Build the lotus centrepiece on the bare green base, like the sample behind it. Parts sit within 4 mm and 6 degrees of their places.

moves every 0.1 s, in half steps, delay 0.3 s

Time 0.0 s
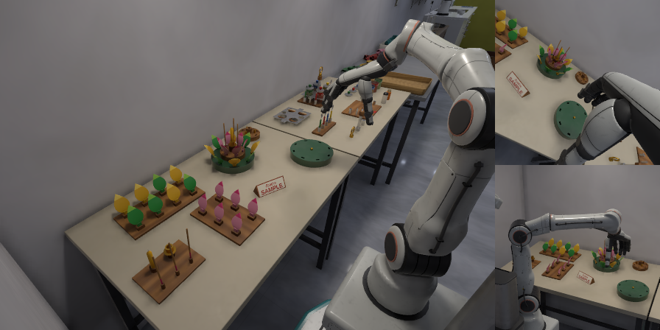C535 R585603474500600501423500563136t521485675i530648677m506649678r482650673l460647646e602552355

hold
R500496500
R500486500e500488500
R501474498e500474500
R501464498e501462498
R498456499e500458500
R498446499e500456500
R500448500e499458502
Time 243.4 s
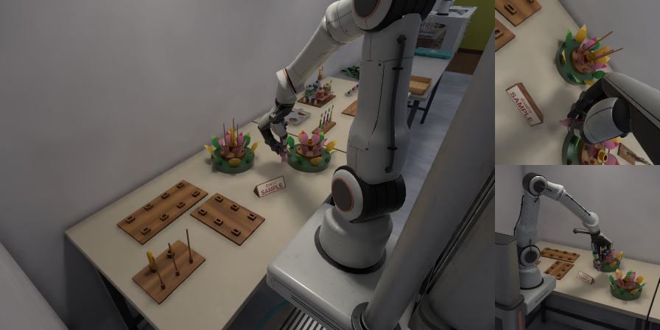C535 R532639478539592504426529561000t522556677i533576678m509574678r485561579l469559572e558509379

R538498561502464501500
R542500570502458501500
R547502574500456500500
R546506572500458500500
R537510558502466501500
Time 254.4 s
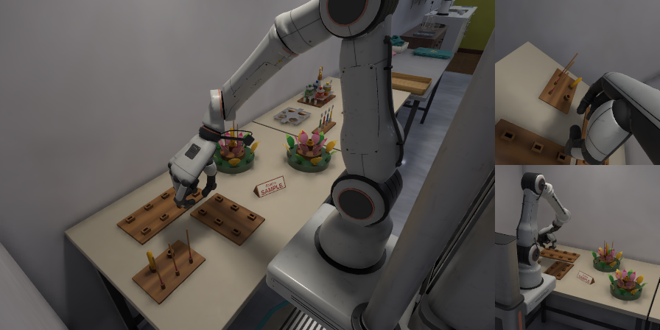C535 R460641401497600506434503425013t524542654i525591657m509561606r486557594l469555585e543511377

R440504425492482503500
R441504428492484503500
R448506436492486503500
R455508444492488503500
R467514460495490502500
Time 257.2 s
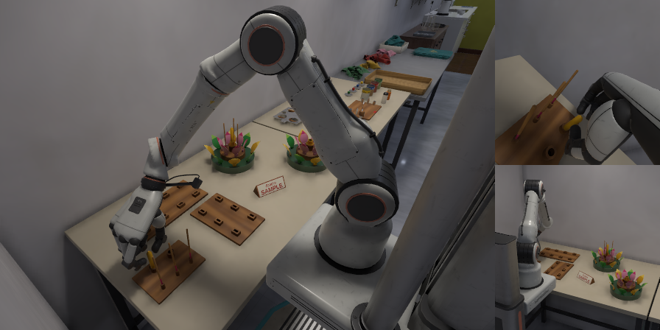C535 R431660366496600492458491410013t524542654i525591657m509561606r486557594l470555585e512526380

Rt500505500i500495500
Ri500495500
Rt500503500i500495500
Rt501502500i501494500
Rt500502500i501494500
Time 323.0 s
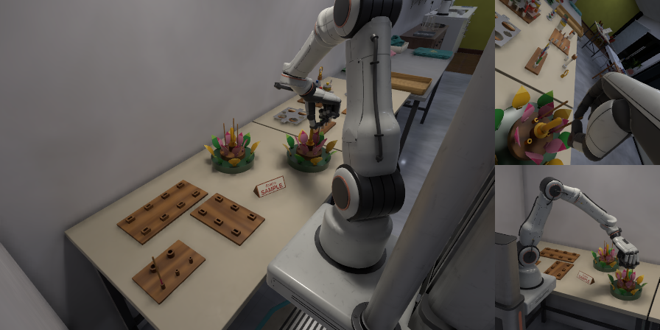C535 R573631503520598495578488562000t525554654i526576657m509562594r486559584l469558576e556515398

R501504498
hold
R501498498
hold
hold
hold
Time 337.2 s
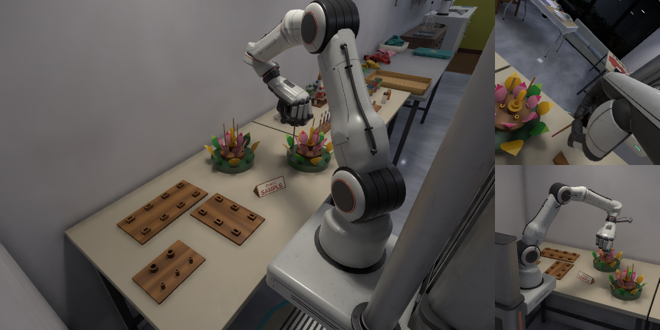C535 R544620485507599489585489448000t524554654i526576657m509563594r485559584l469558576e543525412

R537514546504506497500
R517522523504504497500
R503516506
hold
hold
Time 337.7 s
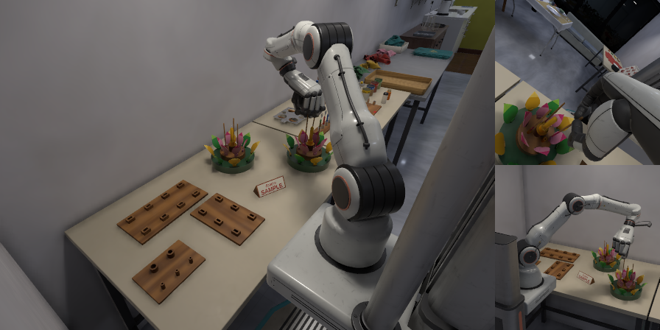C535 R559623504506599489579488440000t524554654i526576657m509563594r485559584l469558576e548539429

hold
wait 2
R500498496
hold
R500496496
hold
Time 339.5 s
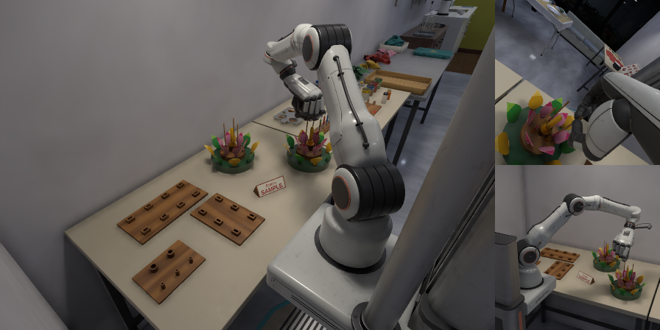C535 R559625504507599491579489440000t524554654i526576657m509563594r485559584l469558576e548539429

R499506497
R501504498
hold
R502500496
R500500496
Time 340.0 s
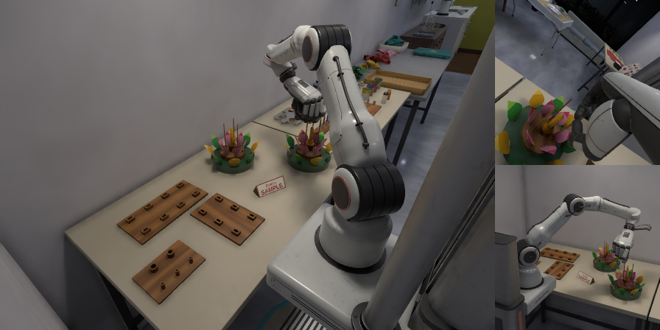C535 R559628504507599491579489440000t524554654i526576657m509563594r485559584l469558576e548539429

R499502497
hold
R502498496
R502496496
hold
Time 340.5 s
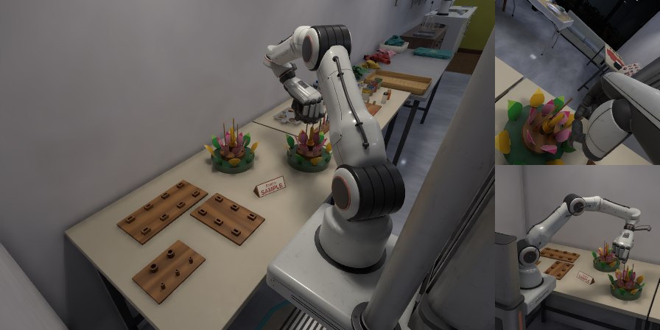C535 R559628504507599491579489440000t524554654i526576657m509563594r485559584l469558576e548539429

hold
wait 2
R499488497
R499478497
R499474497502500501500
R499480497
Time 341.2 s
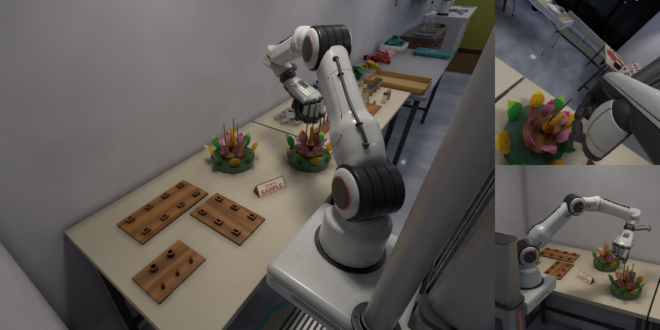C535 R559628504507599491579489440000t524554654i526576657m509563594r485559584l469558576e548539429

R499488497
hold
hold
R502498496
hold
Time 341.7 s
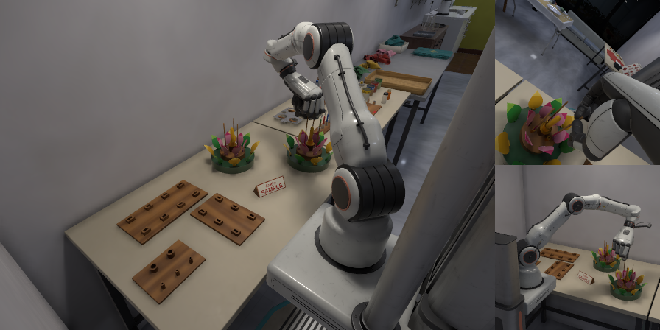C535 R558624504506599491579490440000t524554654i526576657m509563594r485559584l469558576e548538428

R502502496
R501508498
R503510499
R504508497
R502508496
R499508497
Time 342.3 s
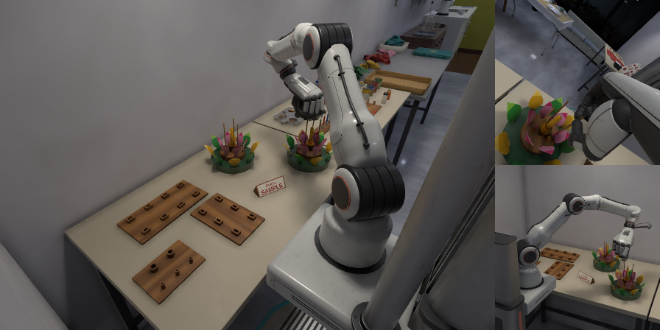C535 R558625504506599491579490440000t524554654i526576657m509563594r485559584l469558576e548538428

R499506497
R501504498
R502502496
R502502496
hold
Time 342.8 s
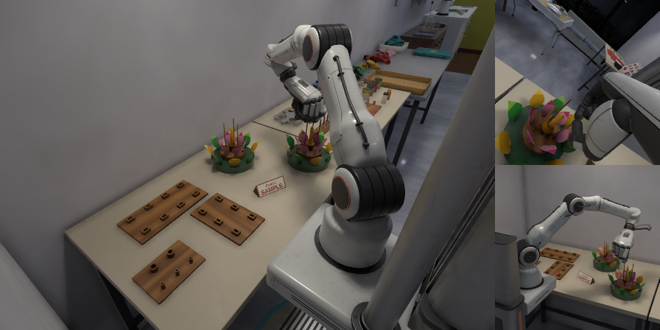C535 R559628504506599491579490440000t524554654i526576657m509563594r485559584l469558576e548539429

R499500497
R499500497
R501502498
R501498498
hold
hold
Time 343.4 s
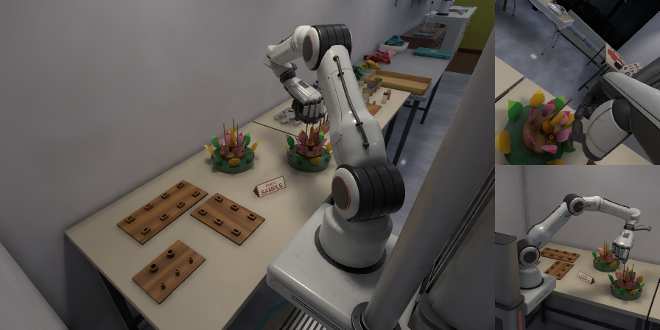C535 R559628504506599491579490440000t524554654i526576657m509563594r485559584l469558576e548539429

hold
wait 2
R500486496
R499476497
R499474497
R499478497501500503500
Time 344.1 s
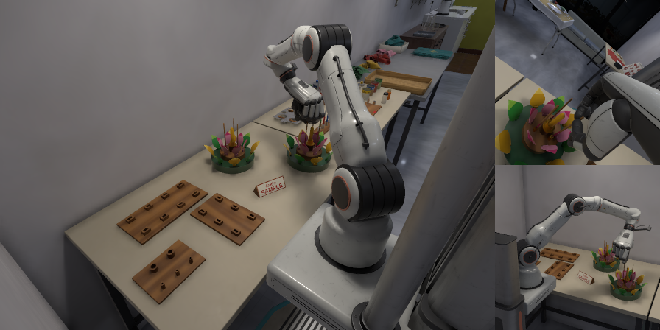C535 R559628504506599491579490440000t524554654i526576657m509563594r485559584l469558576e548539429

hold
R502494496500500500500
hold
hold
hold
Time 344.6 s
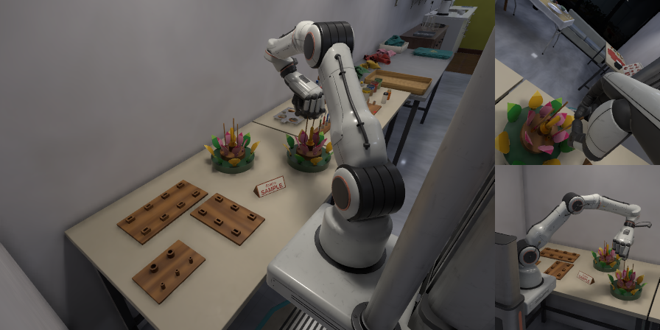C535 R559623504505600492579491440000t524554654i526576657m509563594r485559584l469558576e548538427

R501502498
R501504498
R502506496
R502506496
R502506496
R501506498
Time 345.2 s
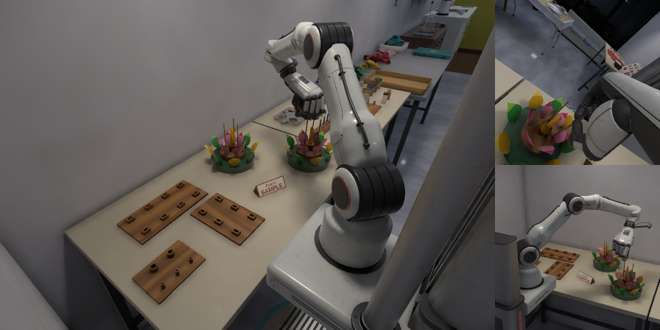C535 R559624504506599491579490440000t524554654i526576657m509563594r485559584l469558576e548538428

R501506498500500500500
R501506498
R502506496
R502506496
hold
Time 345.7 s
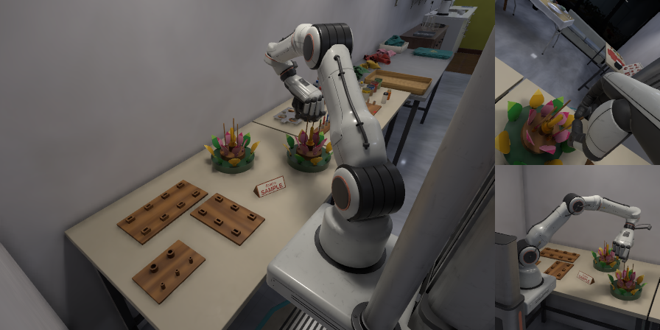C535 R559627504506599491579490440000t524554654i526576657m509563594r485559584l469558576e548539428

R499502497
hold
R499502497
hold
R501500498
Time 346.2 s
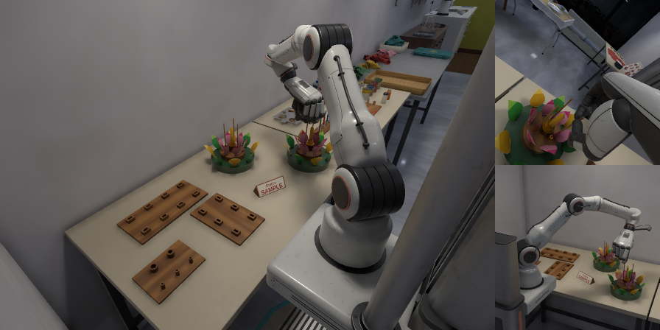C535 R559628504506599491579490440000t524554654i526576657m509563594r485559584l469558576e548539428

R502500496
R502502496
R499502497
R499502497
R501504498
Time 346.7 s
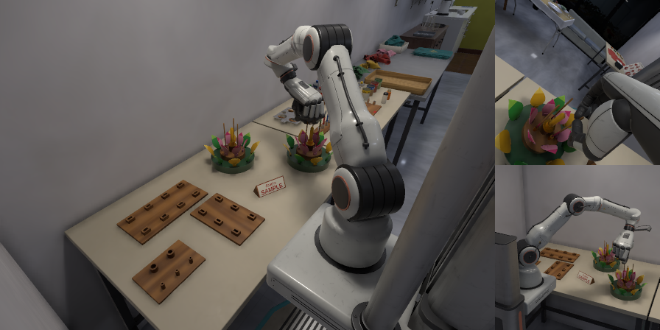C535 R559629504505599491579490440000t524554654i526576657m509563594r485559584l469558576e548539429

R503506499
R504508497
R503508495
R504506493
R503504495
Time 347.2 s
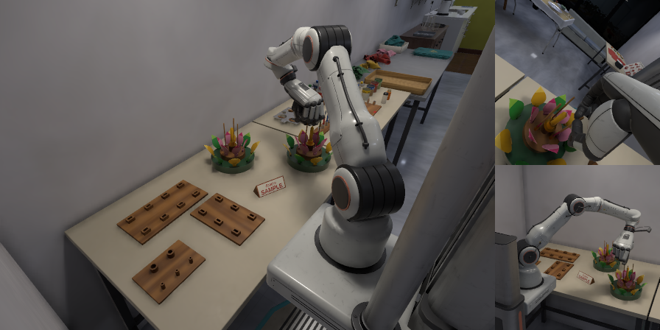C535 R559631504505599491579490440000t524554654i526576657m509563594r485559584l469558576e548540429

R502504496
R501504498
R501502498
R501502498
R501498498
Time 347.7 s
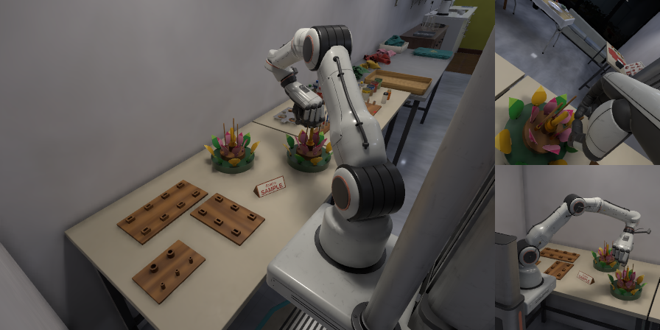C535 R560633503505599491579490440000t524554654i526576657m509563594r485559584l469558576e548540429

hold
R500496496
hold
hold
R501498498t502503499
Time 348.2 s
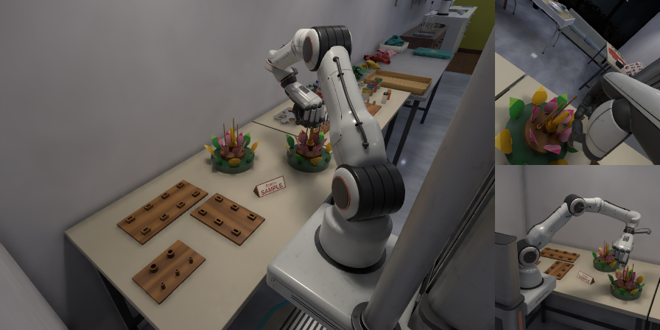C535 R560633504505599491579490440000t524554654i526575657m509563594r485559584l469558576e548540429

Rt501502499
Rt500501500i500499500
Rt499499500i500501500
Rt499494500i499508500m500500503r500499503l500499502
Rt500489501i499513500m500498505r500497505l501498505
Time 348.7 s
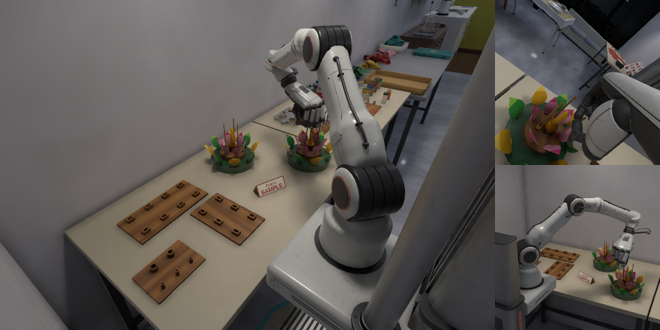C535 R560633503505599491579490440000t525555654i527575656m509563594r485559584l469558576e548540429

Ri498512500m500498506l501498506
Rt500495500m500498506r500498504l501499505
Rt500499500r500500503
Rm499500503r500500503l500500502
Rm499501503r500500503
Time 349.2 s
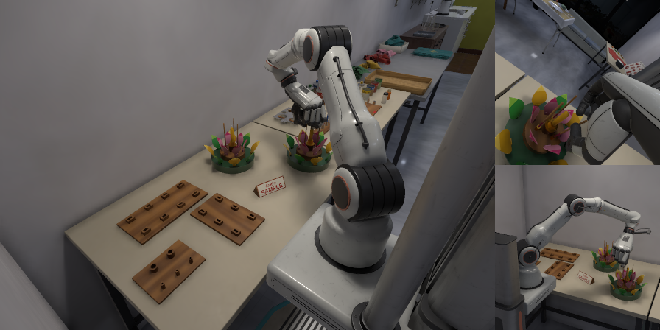C535 R560633503505599491579490440008t525545655i525587656m509561600r486557589l470556581e548540429

Rr500501502l501500501
Rm500501502r500501502l501500501
Ri500499500
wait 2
R499484497
R499468497
R502454496
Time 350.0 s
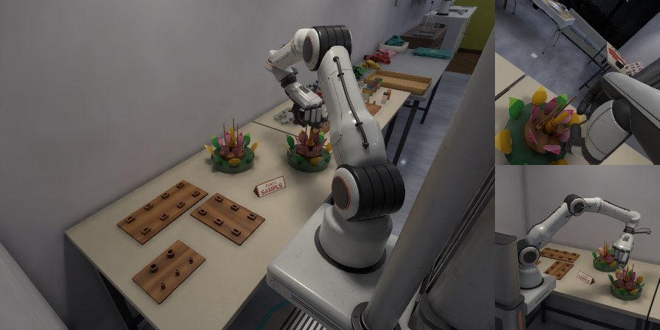C535 R560633503505599491579490440009t524545655i525589657m509561605r486557594l470556585e548540429

R500446496
R494426494
R486412493t500497500i500502500
R484410492t499491500i499508500
R487420491t498486503i498513502
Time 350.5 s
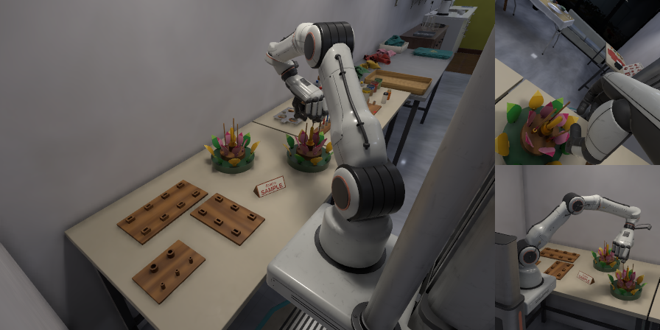C535 R560624503505599491580491440009t524545655i525589657m509561605r486557594l470556585e549537427

R490440493t494484511i497515510
R494458494t495490510
R496480495
Ri500501502
hold
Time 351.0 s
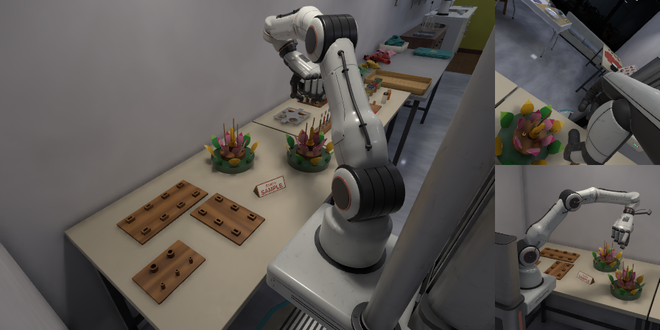C535 R556602502505600492580491440032t521529662i522604663m509562605r486557594l470556585e548533423

hold
R505518498500504500500t503501496i500497495
R510538498500508500500t505509489i502492489
R515560501500512500500t505512490i502489490
R515566501500514500500t503510493i502490494
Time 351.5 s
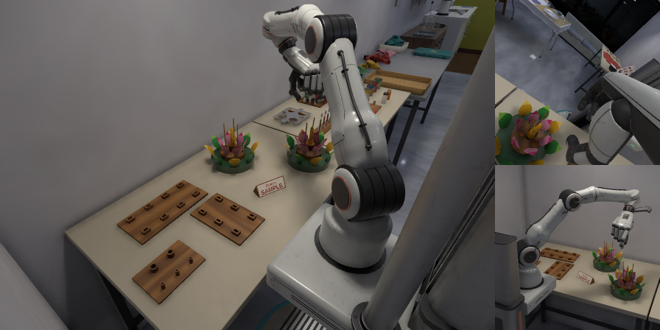C535 R555601502505599491580490440036t519527665i522607667m509562605r486557594l470556585e548533423

R512558499500510500500t501506498i501491499
R505538498502504501500i501495500
R502518496t500502500i500495500
R500504496t500503500i500497500
hold
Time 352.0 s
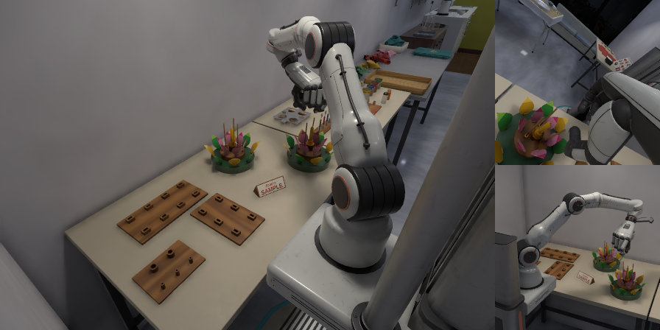C535 R558616502505599490573490433017t524539654i524594656m509562605r486557594l470556585e549538428

Rt500503500
R499500497t500499500i500498499r500500499l500500499
R497514494505500498500t501500500i500499499r500500499l501500500
R494532490511500497500i500498499l500500499
R493546492511500497500t500503499i500497499m500500497r500501497l500500497
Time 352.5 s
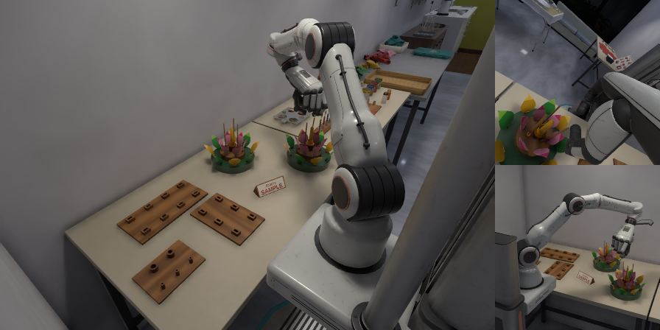C535 R558618502504599491573490432011t524543654i525590657m509561605r486557594l470556585e549538428

R496550495508500497500t500501500i500499500m500501500r500500501l500499500
R500544500t500503499i501498499m500500498r500500499l501500499
R503534499t500500501i500501501m500500502r500500502l501500502
R503518499500500500500m500500502r500500501
hold
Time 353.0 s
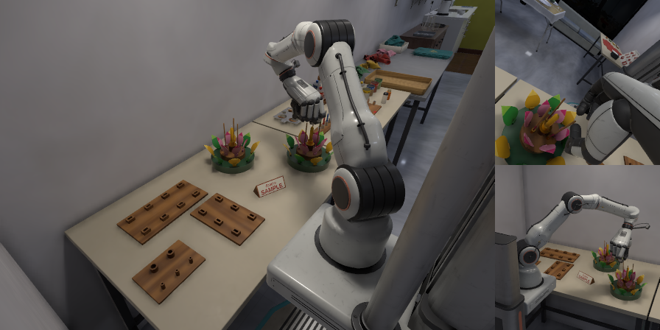C535 R557628502507600497573493432009t525544654i525587656m509561603r486557592l469555583e548537426

hold
Rt500503500i500497500
Rt500505500i501494500
hold
Rt500504500i501494500
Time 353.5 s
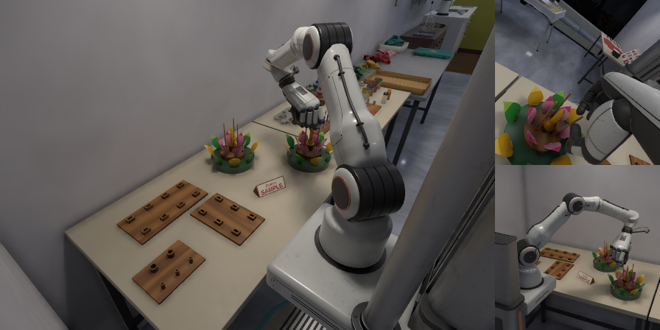C535 R557633502507600497573493432009t525544655i525589657m509561605r486557594l470555585e548538428

Ri500494500
Rt500502500i500494500
Rt499503500i500494500
Rt500504500i501495500
Rt500504499
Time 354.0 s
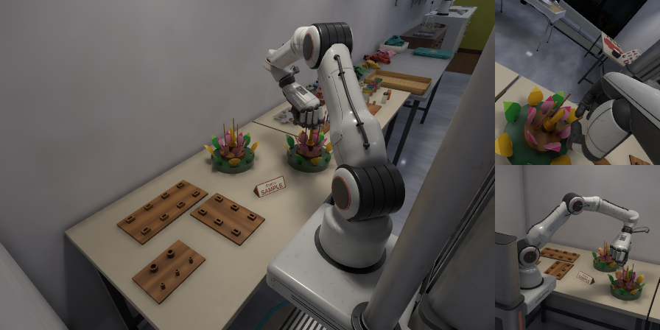C535 R557633502507600497573493432000t525550655i526581657m509562605r486557594l470555585e548538428

Rt500500499i500498499
Rt500502498i500496497m500500498r500500498l500500498
Rm500499495r500500496l500500496
Rt501504499r500500496l501500496
Rm500500495r500500496l501501496
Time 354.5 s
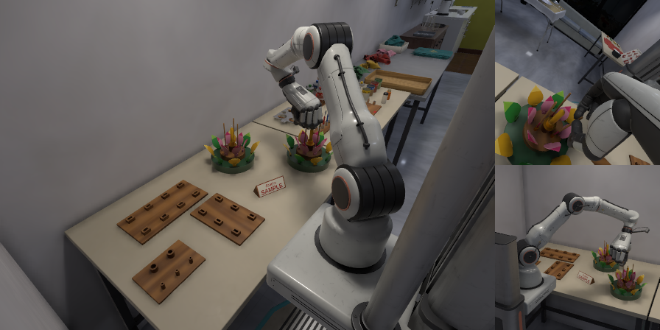C535 R557633502507600497573493432000t524553655i527576658m509562605r486557594l470555585e548538428

Rm500500495r500500496l501501496
Rt500503499r500501496
Rm500501496r500501497l500501497
hold
R502498501497500501500r499502498l500501499
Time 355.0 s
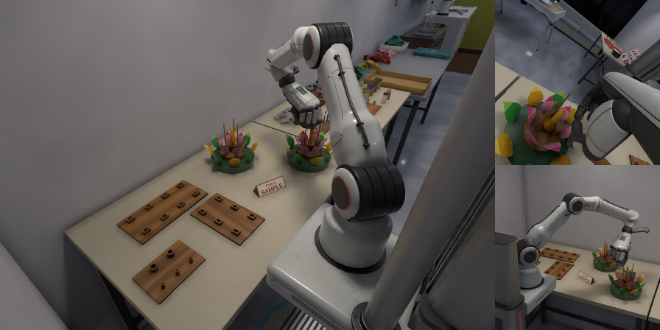C535 R557633502507600497573493432000t525553655i526575657m509561599r486557588l470556579e548538428

R504496505494500503500
R503492506493500505500
R504488505494500503500
R502484501
R501482498
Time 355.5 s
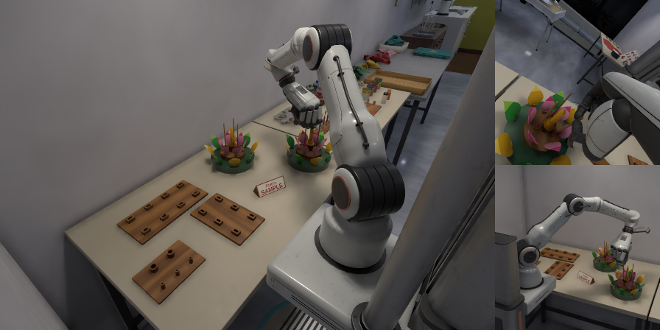C535 R558633503506600495573492432000t524553655i526575657m509562595r486559584l469558576e548539429

R499486497
hold
R501498498
hold
R502496496
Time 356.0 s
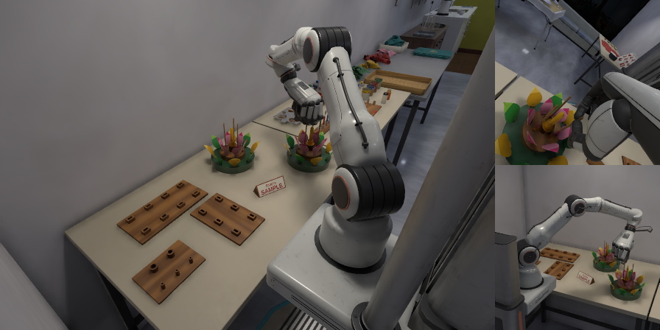C535 R558629504504600492573491432000t524553655i526575657m509562595r486559584l469558576e549541430

R502482496
R501466498500498500500
R501454498496490498500
R502454496495484497500
R502484496496486498500
R501514498498492499500
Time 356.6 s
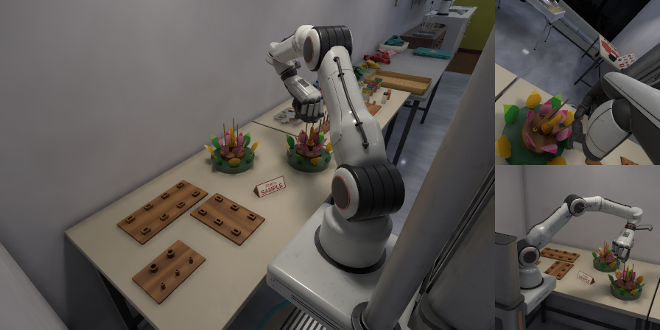C535 R558626504505600492573491433000t524553655i526575657m509562595r486559584l469558576e549540429

R501522498498496499500
hold
hold
hold
hold
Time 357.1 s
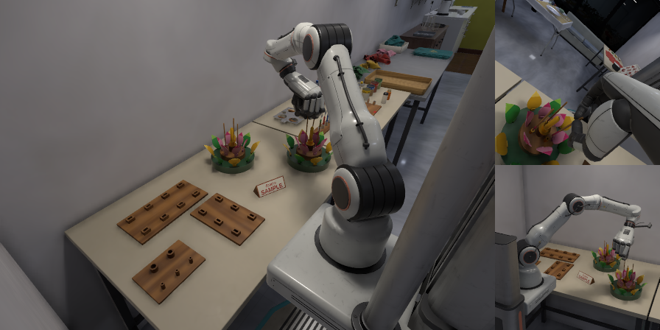C535 R558624504507599490580488441000t524553655i526575657m509562595r486559584l469558576e548539428

R502502496501500503500
R502508496503500504500
R502510496503500504500
R501508498503500504500
R501508498503500504500
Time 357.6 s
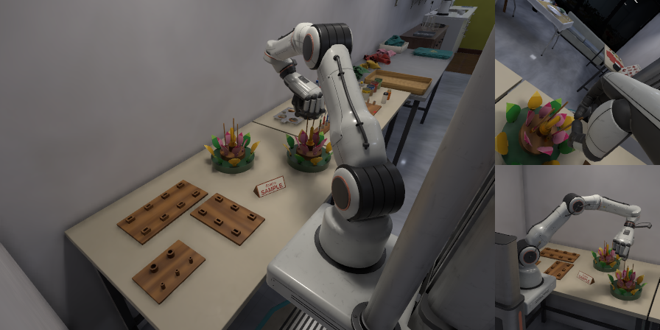C535 R559624504506599490580489441000t524553655i526575657m509562595r486559584l469558576e548538428

R502508496
R502506496
R499504497
R499504497
hold
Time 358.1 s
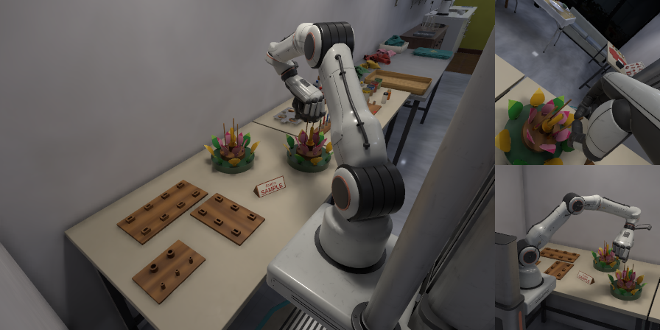C535 R559627504503600492580492440000t524553655i526575657m509562595r486559584l469558576e549538428

R502500496
R501500498
R501502498t501503498i500498499m500500499
hold
R500500496
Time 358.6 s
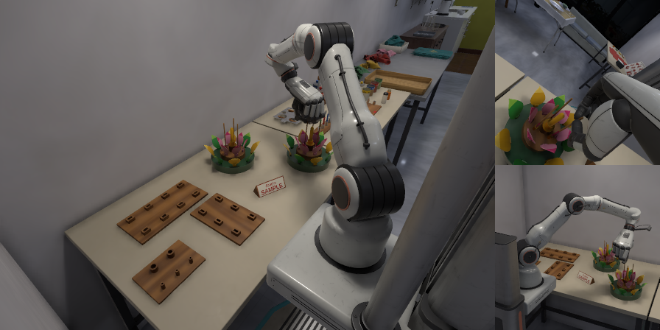C535 R559628504504600492580492440000t524553655i526575657m509562595r486559584l469558576e549538428

R500500496
R499502497
R501502498
R501504498
R502506496
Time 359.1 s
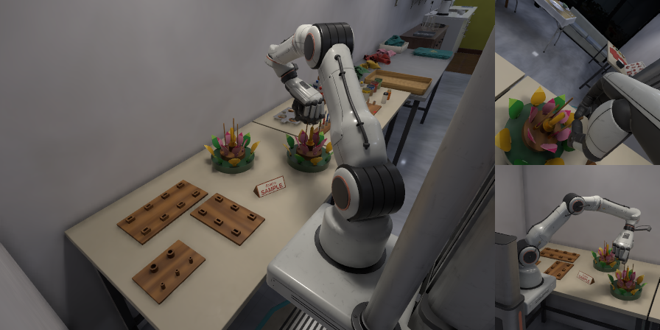C535 R559629504504600492580492440000t525553654i526575657m509562594r486559584l469558576e549538428

R503508495
R506506494
R505506496
R503506495
hold
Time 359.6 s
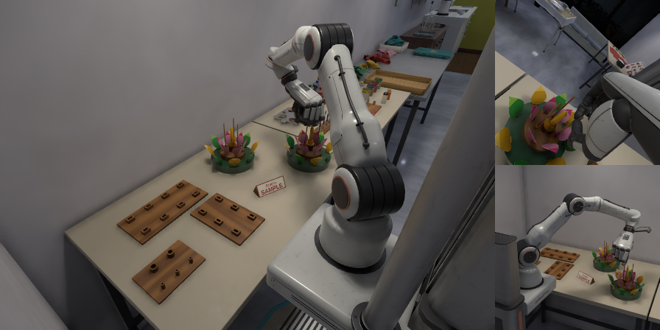C535 R559631503504600492580492440000t525553654i526575657m509562594r486559584l469558576e549538428

R501502498
R501502498
hold
R500500496
hold
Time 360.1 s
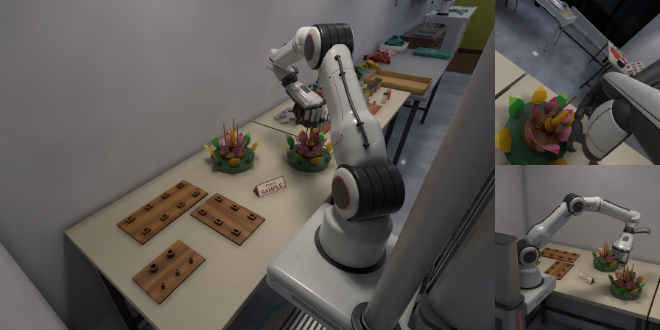C535 R560633503504600492580492440000t525553654i526575657m509562594r486559584l469558576e549539428

R501498498
R501498498
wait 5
Rt500501500i500499500
Rt500499500i500501500
hold
Rt500498500i500502500
Rt500498500i499502500
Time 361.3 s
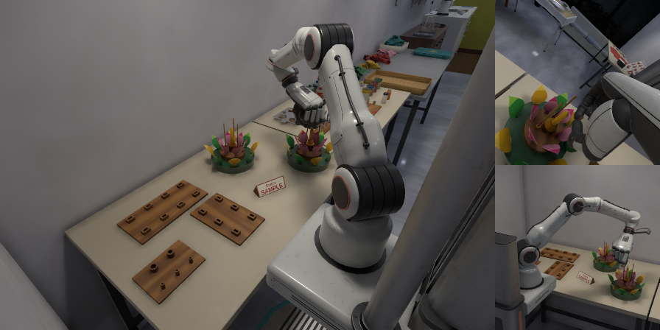C535 R560633503503600492580492440000t524553654i526576657m509562594r486559584l469558576e549539428

Rt500496500i499504500
Rt500491500i498511499m500499504r500500503l500498503
Rt500493500m500497506r500501505l500498506
Rt500497501m500497506
Rm500499505r500500503l501500505
Ri500501500m499502506r500500503
Rr500499502l501500502
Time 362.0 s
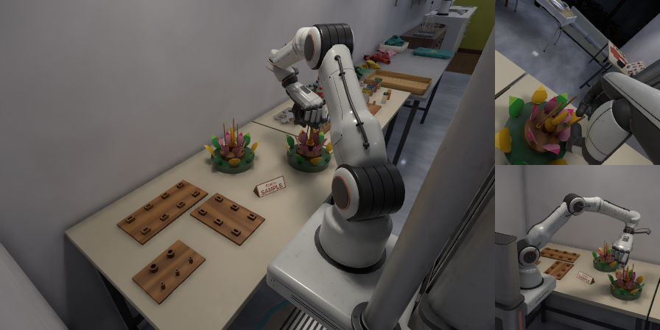C535 R560633503503600492580492440008t524544654i525586656m509561597r486559587l469556579e549539428

Rm500501502r500499502
Rm500501501
Rr500499502
hold
Rr500499502
hold
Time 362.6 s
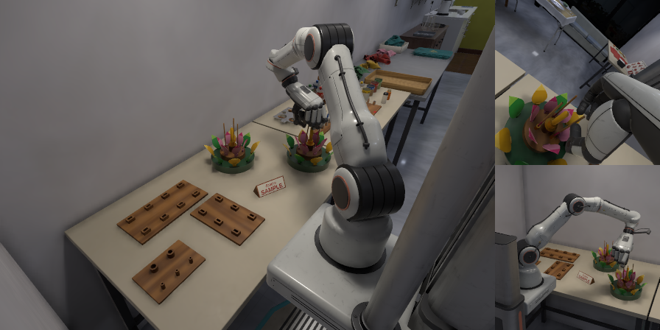C535 R560633503503600492580492440009t524545655i525589656m509561605r486558593l470556584e549539428

hold
R499496497502500501500
R498496495506500501500
R497496492508500502500
R497496492508500502500
R498496495
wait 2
